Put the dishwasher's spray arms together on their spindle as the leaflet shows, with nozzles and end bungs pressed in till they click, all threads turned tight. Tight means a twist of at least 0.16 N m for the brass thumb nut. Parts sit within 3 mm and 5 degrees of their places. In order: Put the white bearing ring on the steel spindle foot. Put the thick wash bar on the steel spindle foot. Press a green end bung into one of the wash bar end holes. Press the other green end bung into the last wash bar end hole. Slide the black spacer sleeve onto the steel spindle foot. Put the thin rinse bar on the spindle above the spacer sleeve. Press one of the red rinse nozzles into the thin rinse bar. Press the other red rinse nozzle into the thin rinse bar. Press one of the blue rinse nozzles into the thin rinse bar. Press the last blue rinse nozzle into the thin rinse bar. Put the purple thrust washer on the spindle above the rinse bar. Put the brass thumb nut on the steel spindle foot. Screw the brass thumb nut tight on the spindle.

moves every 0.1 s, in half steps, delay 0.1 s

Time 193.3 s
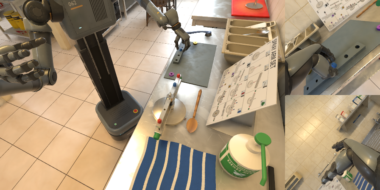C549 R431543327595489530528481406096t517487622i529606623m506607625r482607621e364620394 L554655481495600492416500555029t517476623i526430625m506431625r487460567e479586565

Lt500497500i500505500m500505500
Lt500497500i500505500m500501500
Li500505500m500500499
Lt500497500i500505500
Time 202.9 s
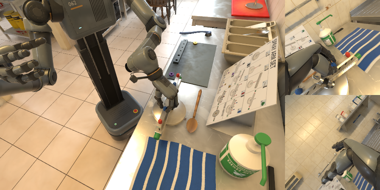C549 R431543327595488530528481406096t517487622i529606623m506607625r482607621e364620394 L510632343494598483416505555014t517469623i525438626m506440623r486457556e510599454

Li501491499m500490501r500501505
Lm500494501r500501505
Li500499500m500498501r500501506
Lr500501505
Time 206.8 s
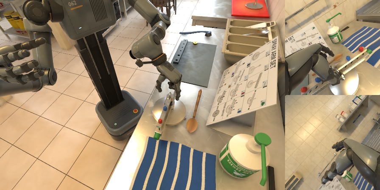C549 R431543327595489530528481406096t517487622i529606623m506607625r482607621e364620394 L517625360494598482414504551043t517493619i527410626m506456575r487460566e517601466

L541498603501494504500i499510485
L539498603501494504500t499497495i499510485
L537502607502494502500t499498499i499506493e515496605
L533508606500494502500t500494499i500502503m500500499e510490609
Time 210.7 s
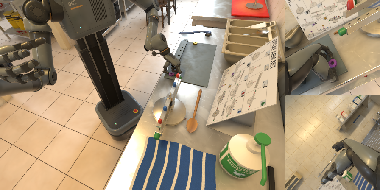C549 R431543327595488530528481406096t517487622i529606623m506607625r482607621e364620394 L530664426490597480408498539017t518477607i526432609m506456575r487460567e507604536

Lt500501500i500501500
Lt500498499i500502498m500500499r500500499
Lt500494498i499505497m500500497r500500497
Lt500492498i499507497
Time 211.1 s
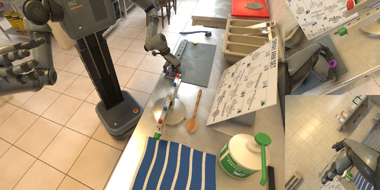C549 R431543327595488530528481406096t517487622i529606623m506607625r482607621e364620394 L530664426490597480408498539014t518477607i526435608m506456574r487460566e507604536

Lm500500497r500500497
Lt501496499i500506498m500500497r500500497
Lt501498500i500505499m500500497r500500497
Lm500500497r500500497
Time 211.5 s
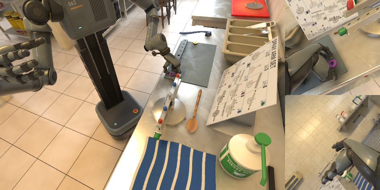C549 R431543327595488530528481406096t517487622i529606623m506607625r482607621e364620394 L530664426490597480408498539013t517475607i526434609m506456570r487460562e507604536

Lm500500497r500500497
L500490500t500497499i499506498m500500497r500499498
L500470500t500496499i499507497m500500497r500499498
L499444494t500498499i499505498e518482499
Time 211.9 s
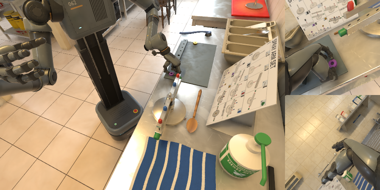C549 R431543327595489530528481406096t517487622i529606623m506607625r482607621e364620394 L530662426490597480408498539013t517475608i526434609m506456566r487459559e508603536

L494424483m500499499r500499499e526482490
L491416464e529494470
L486418445t501498499r500499500e528508448
L482422433500498500500r500499500e529518427
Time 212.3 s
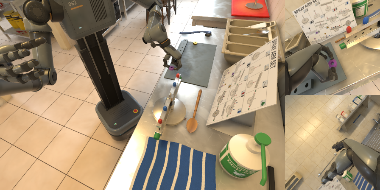C549 R431543328595489530528481406096t517487622i529606623m506607625r482607621e364620394 L529646421490597479408499539013t517475608i526434609m506455565r487458557e512601533

L481428426
L479432420t501497498i500506497m500500499
L480436418t501496498i500507497r500500499
L480442414t501495498
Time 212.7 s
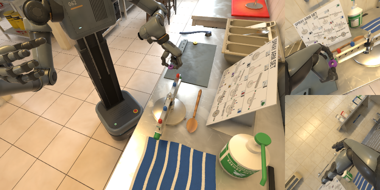C549 R431543327595489530528481406096t517487622i529606623m506607625r482607621e364620394 L524630404490597479407499538013t518475608i526435609m506455564r486457557e518605515

L481450408i500508496
L484458405t501494498i499509496
L486466403e501484395
L488478401e496478400
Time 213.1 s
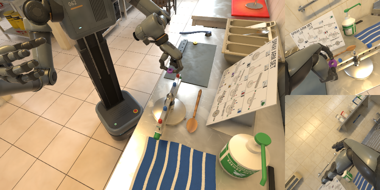C549 R431543327595489530528481406096t517487622i529606623m506607625r482607621e364620394 L521620384490597480407499538013t518475608i526435609m506455564r486457557e520605490

L491490400498502500500
L493508412
L495528435
L498538461
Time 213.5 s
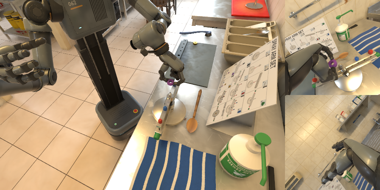C549 R431543327595488530528481406096t517487622i529606623m506607625r482607621e364620394 L518619364490598480408499539013t518475608i526435609m506455564r486457557e518601470

L500536486498500500500
L502526500
L502512502
hold
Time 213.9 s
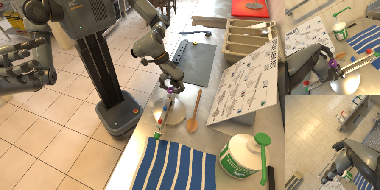C549 R431543327595489530528481406096t517487622i529606623m506607625r482607621e364620394 L518626360490597480408499539013t518475608i526435609m506455564r486457557e516602467

hold
hold
hold
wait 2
L500510502
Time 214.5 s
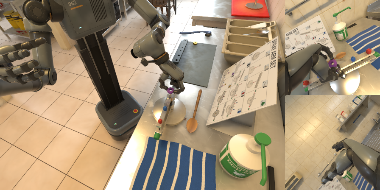C549 R431543327595489530528481406096t517487622i529606623m506607625r482607621e364620394 L518626360490597480408499539013t518475608i526435609m506455564r486457557e516602467

L500520502
L500528500
L498528500
L498526500500500502500
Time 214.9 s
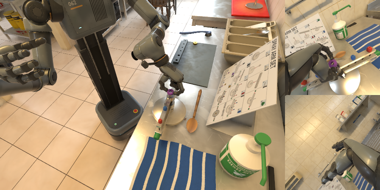C549 R431543327595488530528481406096t517487622i529606623m506607625r482607621e364620394 L518629360490597480408499539013t518475608i526435609m506455564r486457557e515603468

L500520500
L500512500
hold
hold
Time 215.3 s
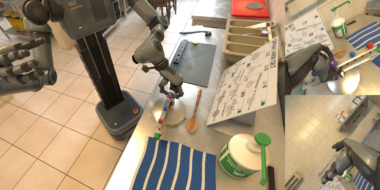C549 R431543327595489530528481406096t517487622i529606623m506607625r482607621e364620394 L518634360489597480408498539013t517475608i526435609m506455564r486457557e514605469

Lt501495498i500507497
Lt500498499i500502499
Lt500501500i500499500
Lt500502500i500499500
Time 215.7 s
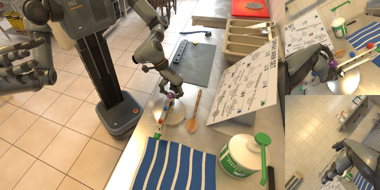C549 R431543327595489530528481406096t517487622i529606623m506607625r482607621e364620394 L518634360489597480408498539013t517475608i526434609m506455564r486457557e514605469

Lt500503500i500499500
Lt500503500i500498500
Lt500506500i501493500m500500502r500501502
Li501493500m500501505r500501505
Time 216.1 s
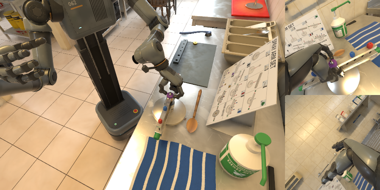C549 R431543327595488530528481406096t517487622i529606623m506607625r482607621e364620394 L518634360489597480408498539017t517478608i526432609m506455564r486457557e514605469

Lt500503500m500500506r500501505
Lm500500506r500501506
Lm500500506r500501505
L500492502r500501504e506492499
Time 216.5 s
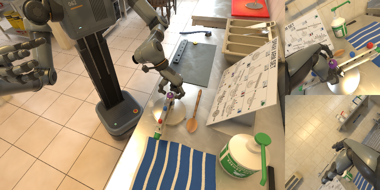C549 R431543327595488530528481406096t517487622i529606623m506607625r482607621e364620394 L518634360489597480408498539025t517482608i526425609m506456570r487459562e514605469

L500484502
L500484500m500500501
L500490500
L500494500
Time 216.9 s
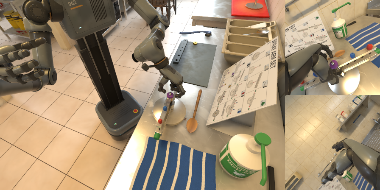C549 R431543327595488530528481406096t517487622i529606623m506607625r482607621e364620394 L518632360490597480408498539025t517482608i527425609m506456574r487460566e515604469

hold
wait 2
Lt500500501i500499502
Lt500504507i501493509
Lt499515514i501482515
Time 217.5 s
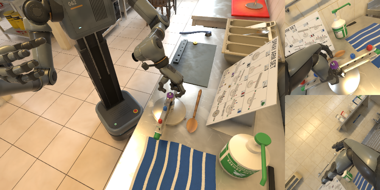C549 R431543327595488530528481406096t517487622i529606623m506607625r482607621e364620394 L518631360489597480408498539025t517482608i527425610m506456575r487460566e515603468

Lt500526513i502476512
Lt500524506i501482504
Lt501514500i501490499
Lt500506499
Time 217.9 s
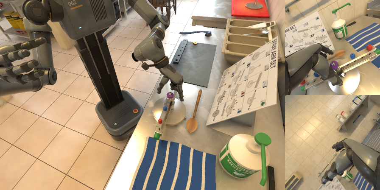C549 R431543327595489530528481406096t517487622i529606623m506607625r482607621e364620394 L518631360489597480408498539065t517509623i529399625m506456575r487460566e515603468

Lt500503499
hold
hold
L511496520500498500500t500492502i499506501
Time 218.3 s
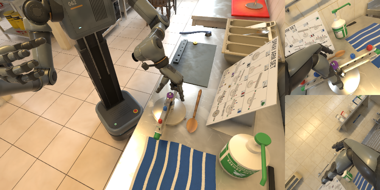C549 R431543327595489530528481406096t517487622i529606623m506607625r482607621e364620394 L518631360489597480408498539071t517513622i529396624m506456575r487460566e515603468

L522490542t500487502i499511501
L533486565502496500500t500486501i499511500
L543484581502496500500t500491501i499508499
L547484592500496498500i499508499e528496585
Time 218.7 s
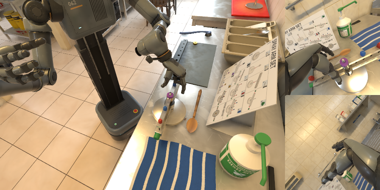C549 R431543327595488530528481406096t517487622i529606623m506607625r482607621e364620394 L524629371490597480407498537052t517501623i528408625m506456575r487460566e518604476

L547484594500496500500i499511500
L547486594502496500500t500513498i499512500
L547486594502496500500t500502499i500503500
L547490594502494500500t501492500i500505500m500500498r500500498
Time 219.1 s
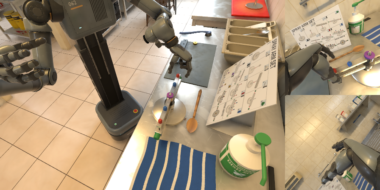C549 R431543327595489531528481406096t517487622i529606623m506607625r482607621e364620394 L533626389491597479406498534046t517501625i527419625m506456575r487460566e522603495

L547494594t500497499i500502500m500500501r500500501e502476595
L547498596502496500500t500496499i500503500m500500501r500500501
L547500596502496500500t499493499
L545506596502494500500t500489500
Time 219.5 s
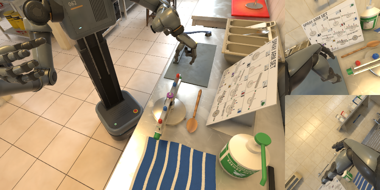C549 R431543327595488530528481406096t517487622i529606623m506607625r482607621e364620394 L543625410491598480405498531042t517498624i526423625m506456575r487460567e522599517

L543510595t500489500
L543514595502496500500t500497500i499505499m500500499r500500499
L543518595502494498500t500501500i500500499m500501500r500499500e458474579
L543522595t500501500i500499500m500501500r500499500e453478572
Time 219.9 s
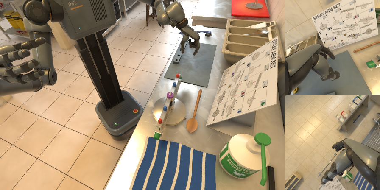C549 R431543327595488530528481406096t517487622i529606623m506607625r482607621e364620394 L554627433492598480404498527029t517487624i526426625m506456575r487460566e516593536

L541524595500496500500t500494500i500503500m500500499r500500499e448484563
L541526595502494500500t500498500i500499501m500499500r500501500e447488555
L539526595502494500500t500497500i500501500e449490547
L539526595502494500500t500499500i500497500r500500501e449490543
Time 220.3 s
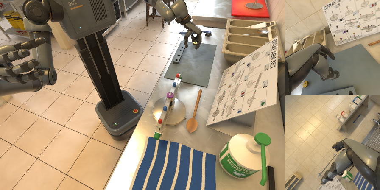C549 R431543327595488530528481406096t517487622i529606623m506607625r482607621e364620394 L564632454493598481403497524027t517484624i526426625m506456574r487460566e504589551

L539526595t500499500e452490537
L539526595502496498500e457488532
L538526597502494498500e462488527
L539526595500494500500e469486522
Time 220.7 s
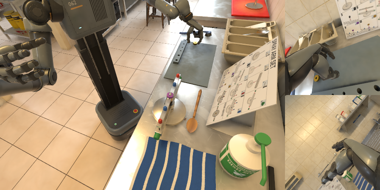C549 R431543327595488530528481406096t517487622i529606623m506607625r482607621e364620394 L571638473493598481402497521027t517484624i526424625m506456575r487460567e494587559

L539526595500494500500
L539528593502494500500
L536532588
L530536573502496498500
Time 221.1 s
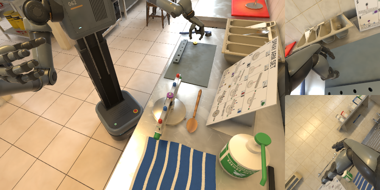C549 R431543327595488530528481406096t517487622i529606623m506607625r482607621e364620394 L581644496494598481401497516027t517484624i526423625m506456575r487460567e488584563

L523538552
L512536528
L503530508500498500500
L500516500
